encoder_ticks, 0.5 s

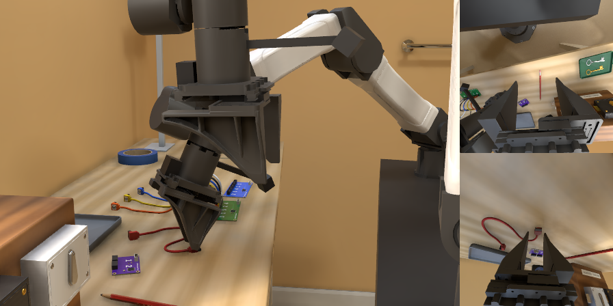R joints 46 56 59 41 93 5, 445 86 19, 32 26 -91, -63 77 -1, 29. L joints 4 2 98 82 87 5, 286 271 198, -4 -5 -100, -3 100 -5, 75. Camera 173 791 322, 28 -94 -21, -96 -29 0
2566,2681,2724,2512,3105,2110,29,2093,2071,3164,2983,3036,2108,75

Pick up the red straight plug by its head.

2565,2686,2730,2500,3100,2110,4,2093,2071,3164,2983,3036,2108,75
